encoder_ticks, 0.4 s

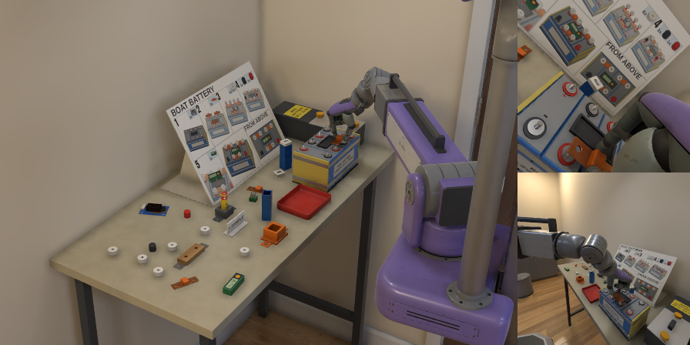R joints 56 90 97 27 -62 -58, 482 -499 140, -1 -10 -99, 99 -13 0, 0, tips 15 32 122, 16 62 122, 7 32 70, -8 29 65, -17 31 57. Torso joints 697. Base. Camera -220 1504 1245, 37 -78 -50, -90 -44 0
2686,3066,97,2351,1341,1393,0,15,32,122,16,62,122,7,32,70,-8,29,65,-17,31,57,697,0,0,2048

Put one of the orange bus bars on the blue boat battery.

2686,3049,97,2356,1356,1383,0,17,44,118,17,52,120,7,33,70,-8,28,64,-17,31,58,697,0,0,2048
